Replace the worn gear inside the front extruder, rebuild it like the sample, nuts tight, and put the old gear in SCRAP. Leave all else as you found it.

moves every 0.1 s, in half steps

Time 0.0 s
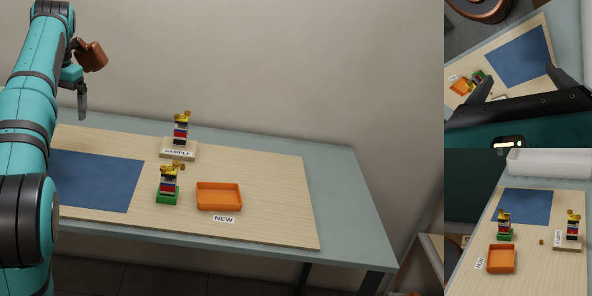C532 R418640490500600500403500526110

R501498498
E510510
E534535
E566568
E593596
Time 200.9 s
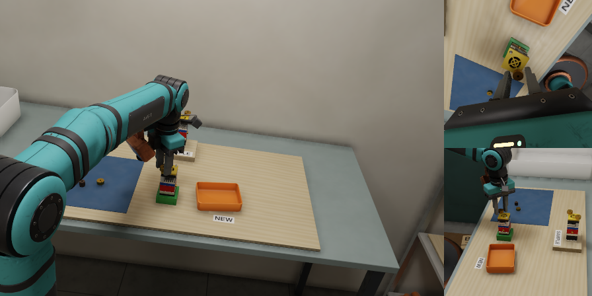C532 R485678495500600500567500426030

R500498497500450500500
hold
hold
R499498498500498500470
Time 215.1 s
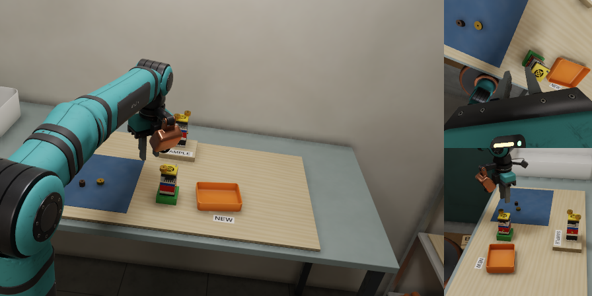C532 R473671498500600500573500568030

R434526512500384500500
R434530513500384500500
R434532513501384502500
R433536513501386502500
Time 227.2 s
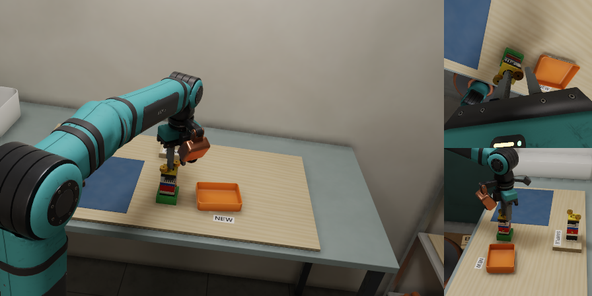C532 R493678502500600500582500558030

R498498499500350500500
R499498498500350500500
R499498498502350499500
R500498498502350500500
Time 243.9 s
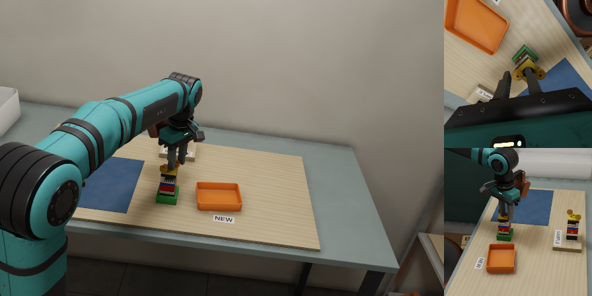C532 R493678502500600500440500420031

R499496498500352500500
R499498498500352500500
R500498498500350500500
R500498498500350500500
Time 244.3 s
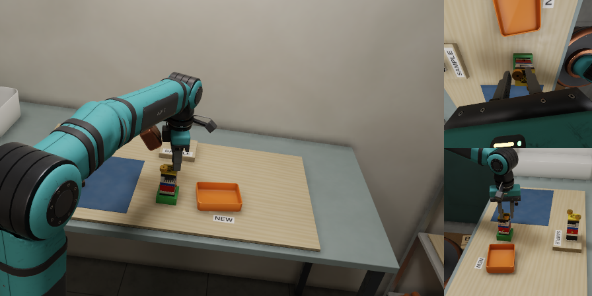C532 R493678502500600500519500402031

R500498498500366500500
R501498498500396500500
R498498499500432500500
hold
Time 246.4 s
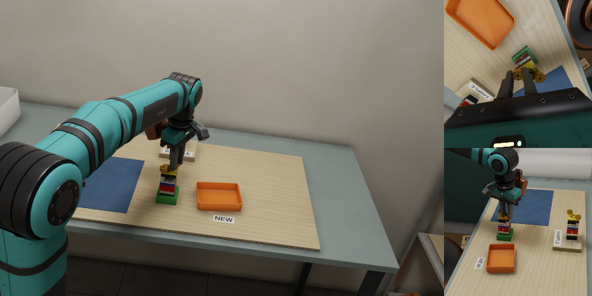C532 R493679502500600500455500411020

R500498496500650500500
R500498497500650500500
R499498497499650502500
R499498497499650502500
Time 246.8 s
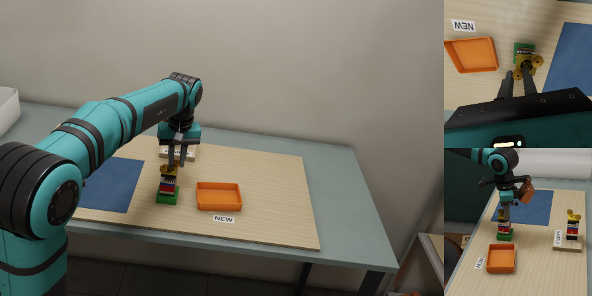C532 R493678502500600500401500484020

R499498496500650500500
R498498496500650500500
R499498496500650500500
R498498496498650501500
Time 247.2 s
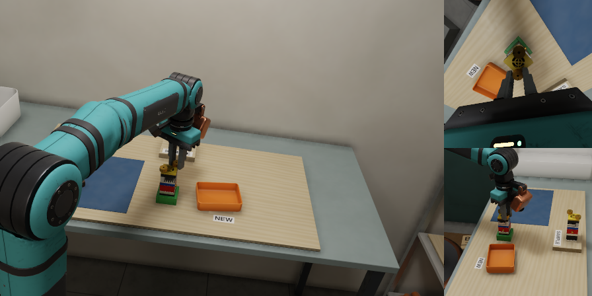C532 R493678502500600501422500563020

R499498498498648501500
R498498499499648502500
R499498497499648502500
R499496498500650500500
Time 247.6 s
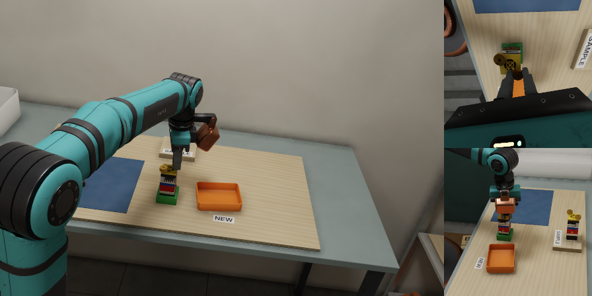C532 R493679502500600500494500600020

R498496498500650500500
R498496498498650500500
R497496499498650501500
R499496498498650501500
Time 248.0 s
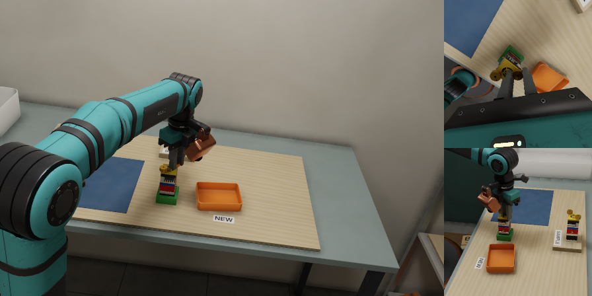C532 R493679502500600500570500571020

R499496499500650500500
R499496497500624500500
R499496497500580500500
hold
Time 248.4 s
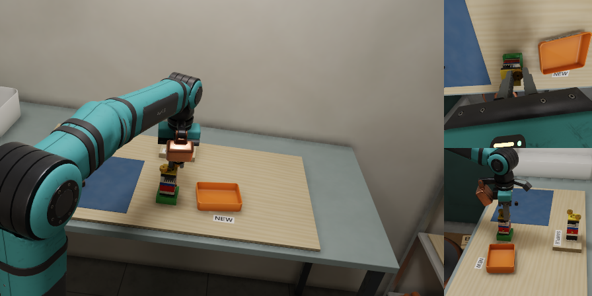C532 R493679502500600500600500507020

hold
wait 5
R498494498
hold
hold
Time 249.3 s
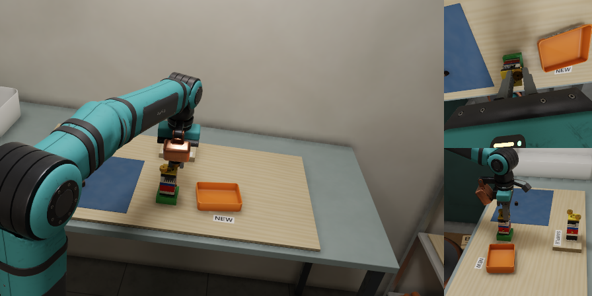C532 R493679502500600500600500503020

R498494498500500502510
hold
hold
hold
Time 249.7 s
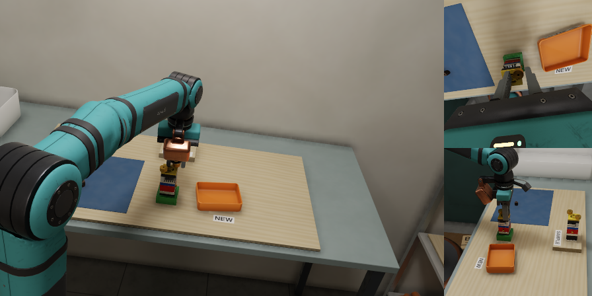C532 R493678502500600500600500503030

R500498498500476500500
R500498498500432500500
R500498498500388500500
R498498500500362498500
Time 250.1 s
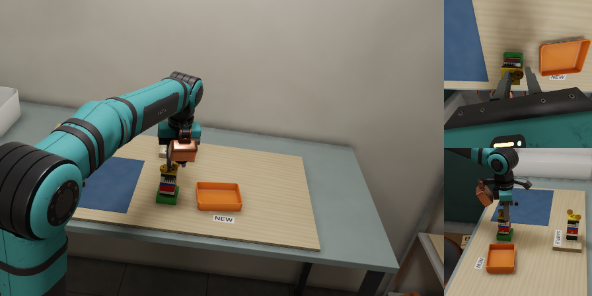C532 R493678502499600500595501530030

R498498499501352498500
R498498499501350498500
R500498497500350500500
R500498497500352500500
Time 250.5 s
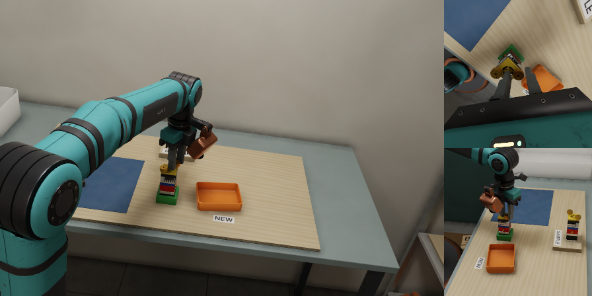C532 R493678502500600500542500591030

R499498498500352500500
R500498498502352500500
R498498498502350500500
R498498498502350500500
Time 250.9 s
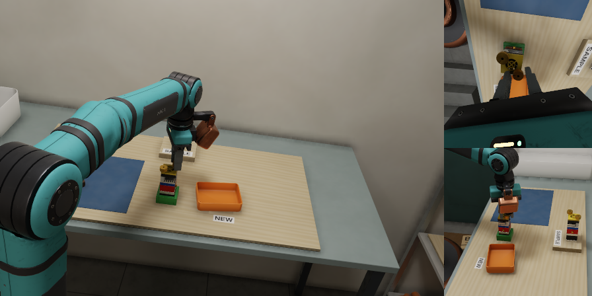C532 R493678502500600500461500592030

R499498497500350500500
R500498497500350500500
R499498499500350500500
R499496498500350500500
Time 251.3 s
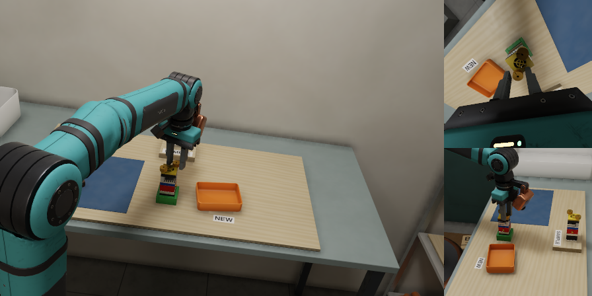C532 R493678502500600500405500532030

R499496498500352500500
R500498498500352500500
R500498498500352500500
R501498498500350500500
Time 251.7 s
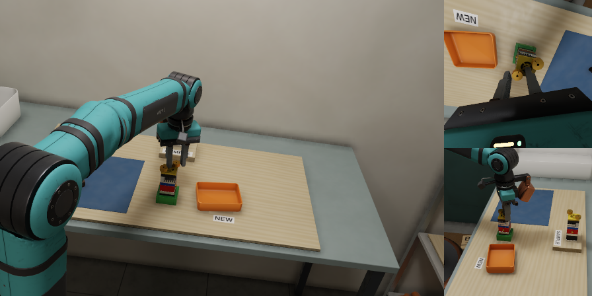C532 R493678502500600500412500452030

R500498500500350500500
R498498499500350500500
R499498498500350500500
R499498498500350500500
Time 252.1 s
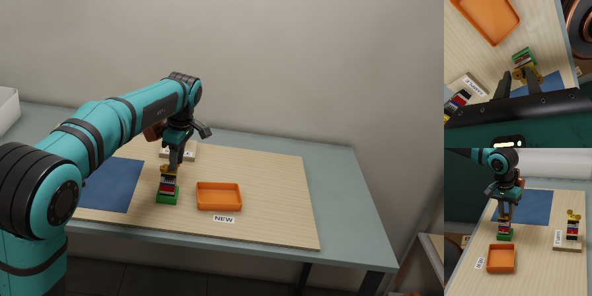C532 R493678502500600500467500405030

R500498498500350500500
R500498498500352500500
R500498498500368500500
R499496497500396500500
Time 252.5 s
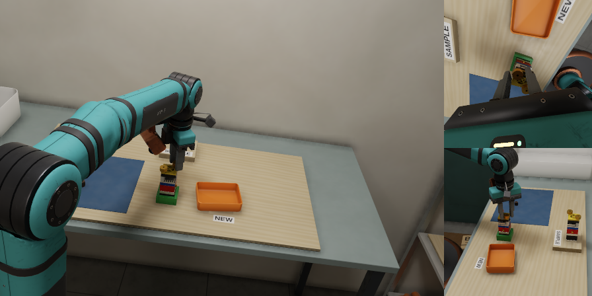C532 R493678502500600501556501417030

R498496499500432500500
R499498499
hold
hold
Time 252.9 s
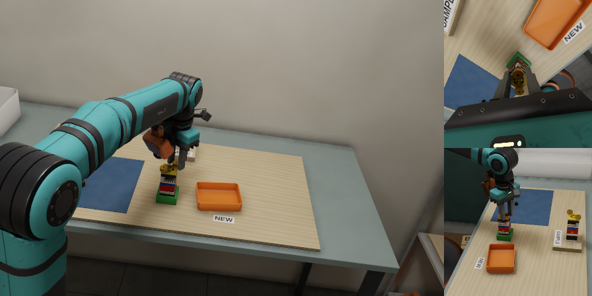C532 R493678502500600500578501437030

R499498498500500500470
hold
hold
hold
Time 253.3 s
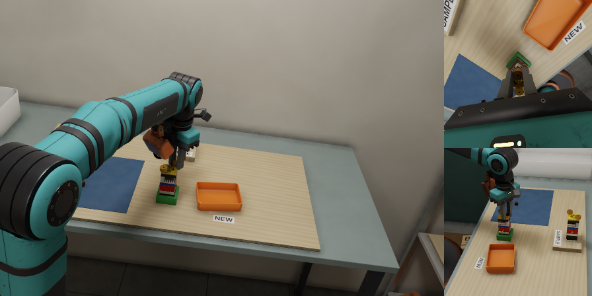C532 R493678502500600500578501437020

R499496498500508500500
R499496498500524500500
R499496498500556500500
R500496497500594500500
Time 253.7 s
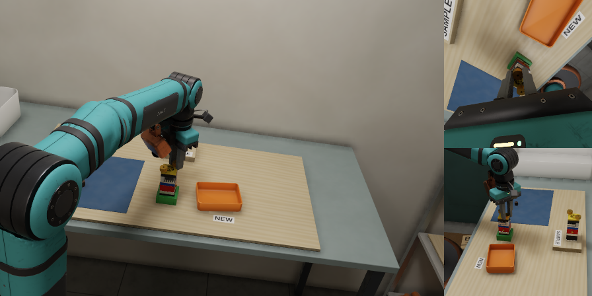C532 R493678502500600500566500425020

R500496497500624500500
R500496497500640500500
R499496497499646502500
R499496498499648502500
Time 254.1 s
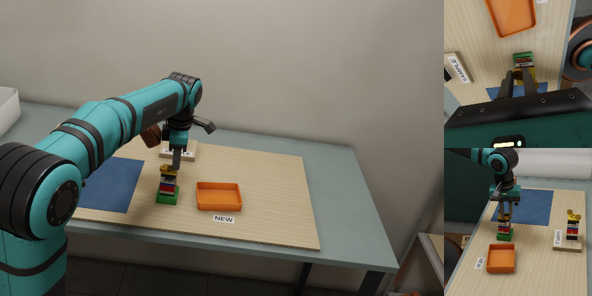C532 R493678502500600500495500400020

R500496498498650500500
R500496498498650500500
R499496498498650501500
R500496496500650500500
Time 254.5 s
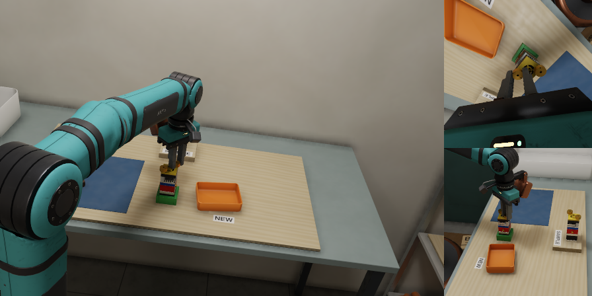C532 R493678502500600500423500437020

R499496496500650500500
R498496496500650500500
R499498497500650500500
R498498498498650500500
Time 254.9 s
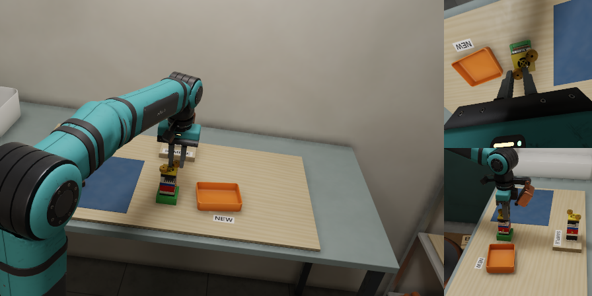C532 R493678502500600500401500515020

R498498498498650500500
R498498499498650501500
R499498498500650500500
R499498498500650500500
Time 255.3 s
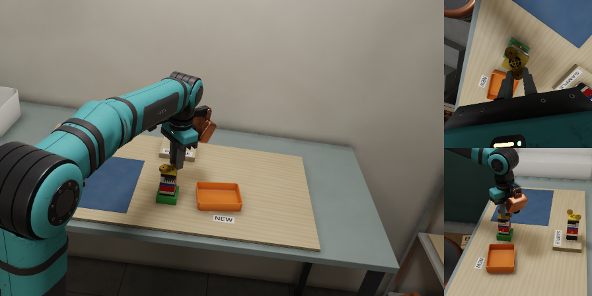C532 R493678502500600500436500577020

R498498499500650500500
R497498496500650500500
R499498498500650500500
R498498498500650500500
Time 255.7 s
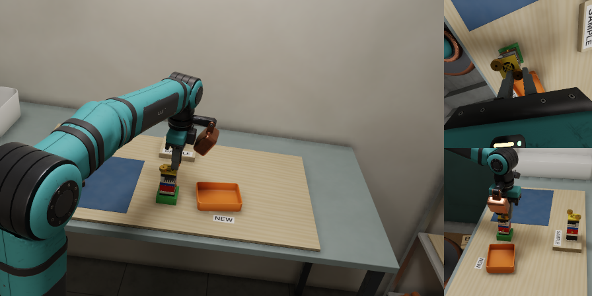C532 R493678502500600501514500599020

R498498498498650500500
R497496499498650501500
R499496498498650501500
R499496499499650501500
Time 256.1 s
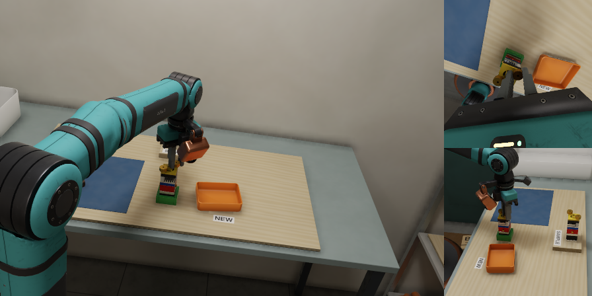C532 R493678502500600500588500547020

R499496497500626500500
R499496497500582500500
hold
hold
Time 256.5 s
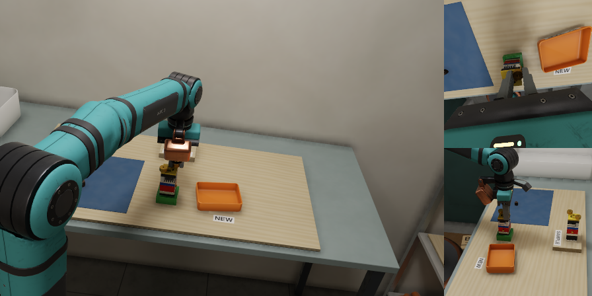C532 R493678502500600500600500504020

hold
hold
R498496498500502500510
hold
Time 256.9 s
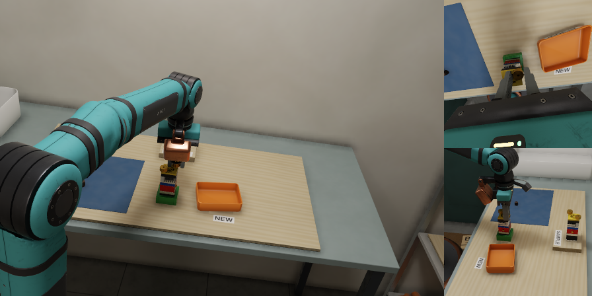C532 R493678502500600500600500503030

hold
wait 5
R500500498
hold
hold
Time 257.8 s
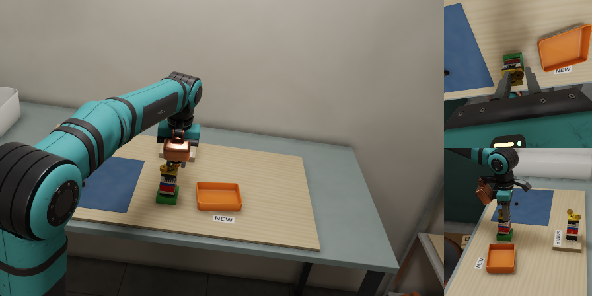C532 R493678502500600500600500503030

hold
hold
R498476498
R494456498
R474442497500496500500
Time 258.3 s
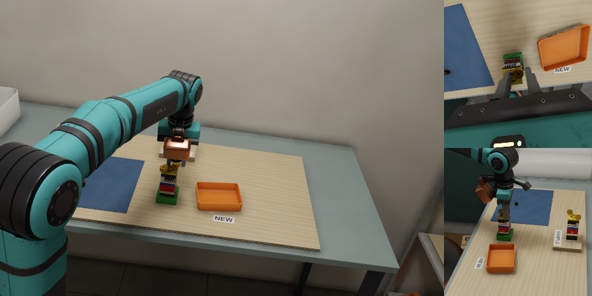C532 R493676502500600500600500503030

R450446499500490500500
R414466497500480500500
R388484499500474500500
R368506496500470502500
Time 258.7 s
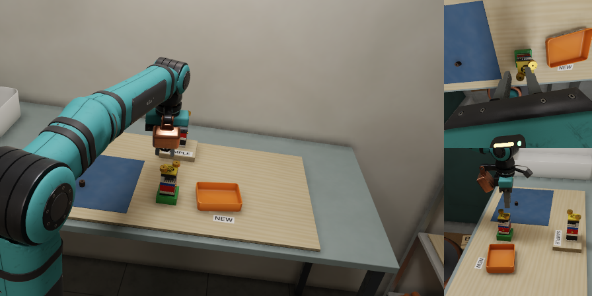C532 R482669502500600500599500511030

R362522496500470502500
R361534496500470502500
R362542497500470500500
R365550498500470500500
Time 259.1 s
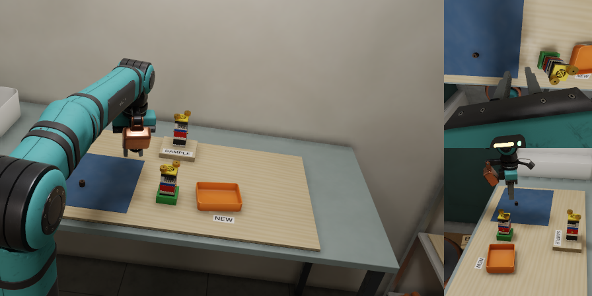C532 R460674502500600500596500528030

R368556497501470502500
R370564497501470503500
R377570496501472503500
R390576496499474502500
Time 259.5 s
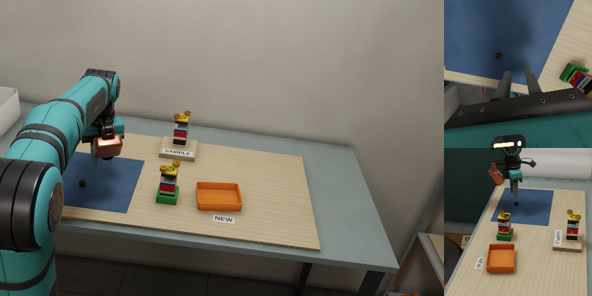C532 R439684501500600500590500543030

R409578496499480502500
R438570497499486502500
R464556498502492501500
R485532498
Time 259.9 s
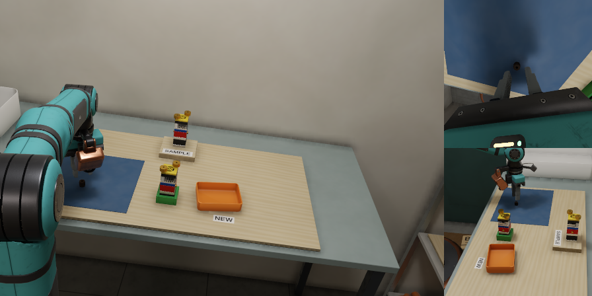C532 R427695501500600499586500551030

hold
hold
R501500498
hold
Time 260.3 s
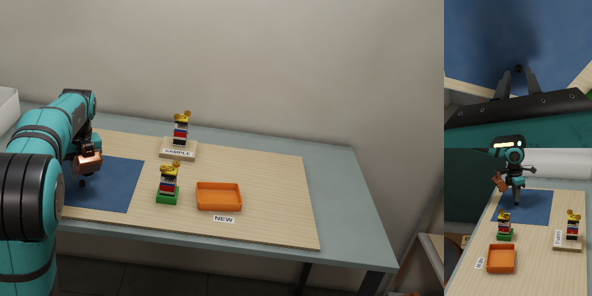C532 R426698501500600500585500552030

hold
hold
R502512497
R504526498
R504532498
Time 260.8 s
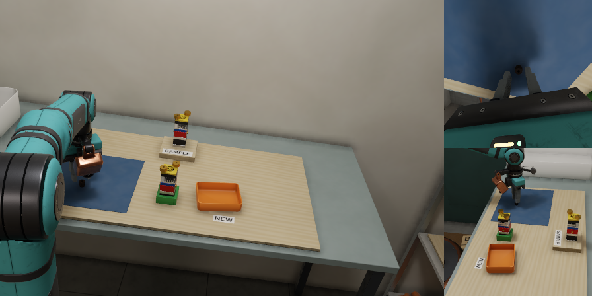C532 R426700501500600500585500552030

R504528498
hold
hold
hold
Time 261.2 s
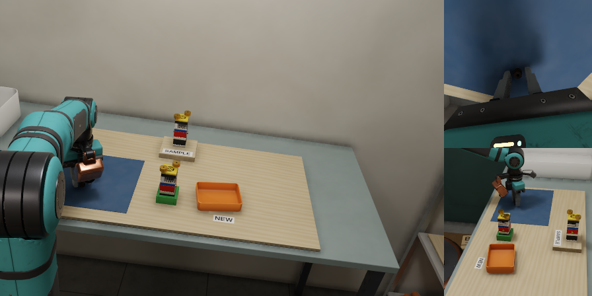C532 R426703501500600500585500552030

R499498497500500500470
hold
hold
R501498498
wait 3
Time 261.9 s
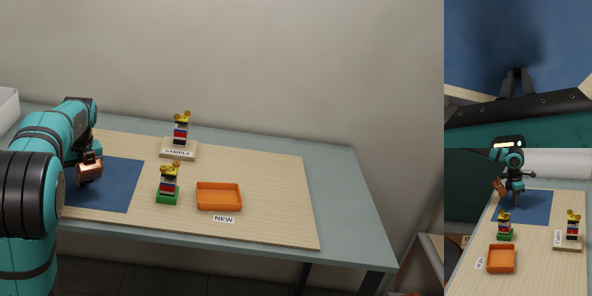C532 R426703501500600500585500552016

R503474499
R505450499500496500500
R523416497500486500500
R544398497500474500500
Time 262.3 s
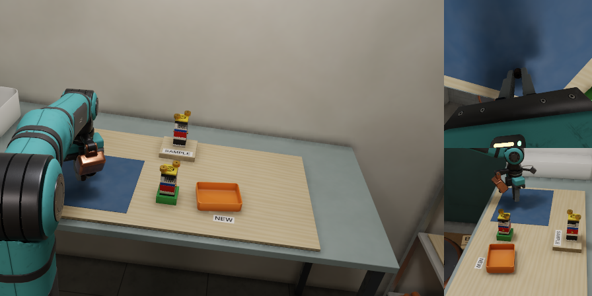C532 R427698501500600500584500554016

R570392498500458500500
R592400498500446500500
R608414499500436500500
R619426498500430500500
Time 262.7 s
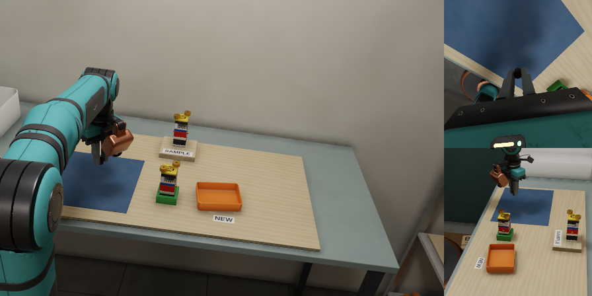C532 R442680501499600500563501577016

R625436498501426499500
R630446499500422497500
R635456498501420497500
R637464498501418497500
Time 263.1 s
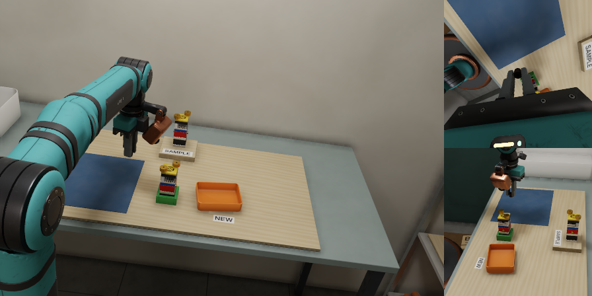C532 R463671501499600500525500597016

R640474498501418497500
R640480497500416498500
R640488498500416498500
R640496500500416500500
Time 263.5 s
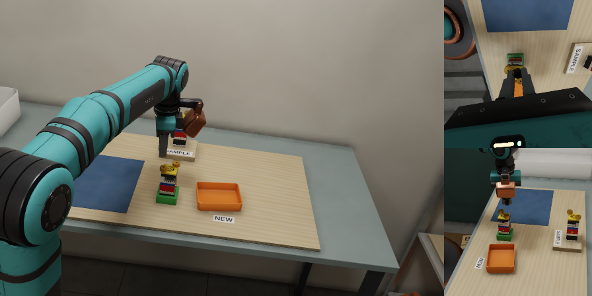C532 R483668501499600500484500599016

R640506498500416500500
R640518498501416498500
R637532499501418498500
R632544499501422498500
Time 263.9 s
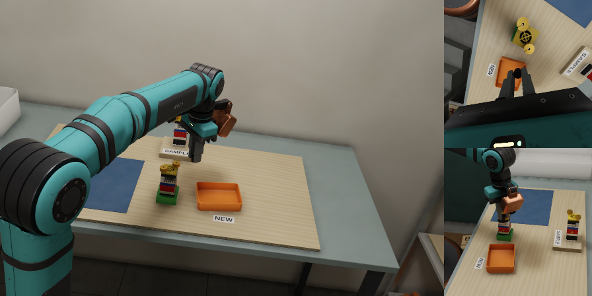C532 R508671501499600500437500577016

R619566500501428498500
R603580500501438499500
R575588497501452499500
R550586497502468499500
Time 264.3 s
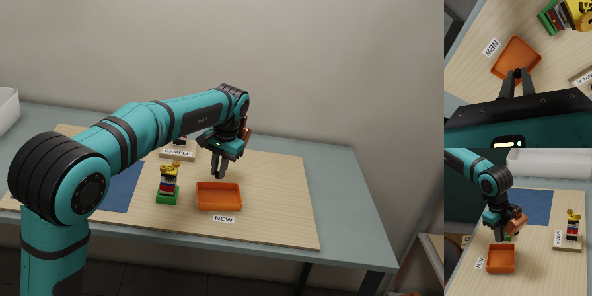C532 R524684501499600500415499552016

R525570498
R508550498
R502526499499498498500
hold
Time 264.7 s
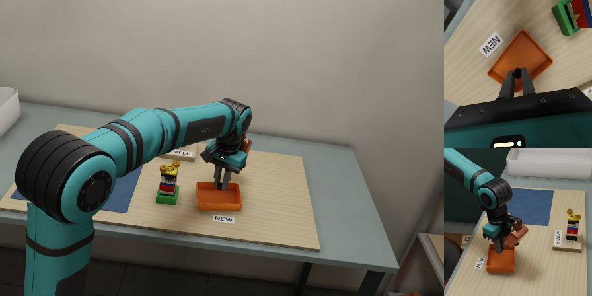C532 R527692501500600500412500548016

R497502499
hold
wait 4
R497496499
hold
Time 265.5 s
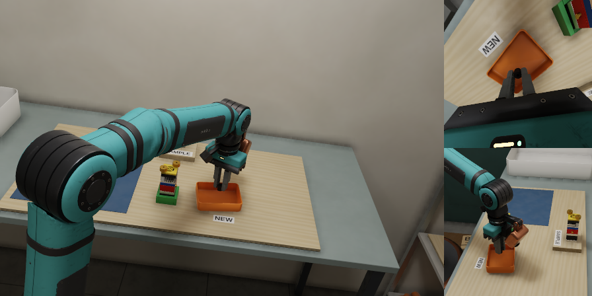C532 R526693501500600500412500548016

hold
R499514498
R499532498
R497548499
R497550499
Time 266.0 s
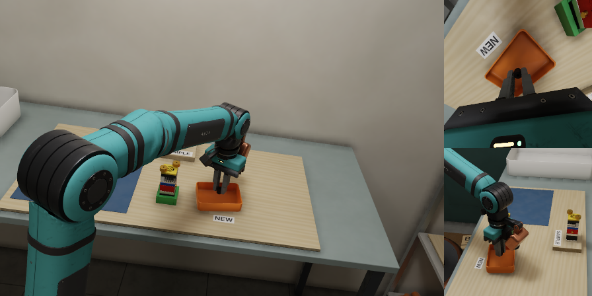C532 R526696501500600500412500548016

R497540499
R499526498
R499512498
R499504498500500500525
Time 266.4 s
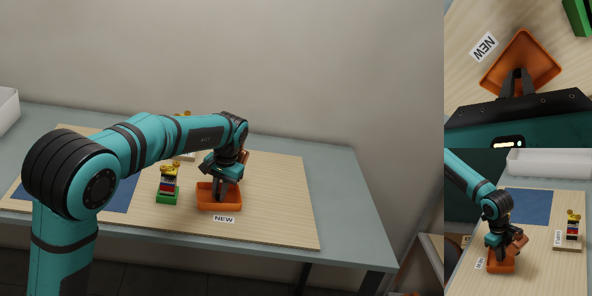C532 R526703501500600500412500548016

hold
R497498499
hold
hold
hold
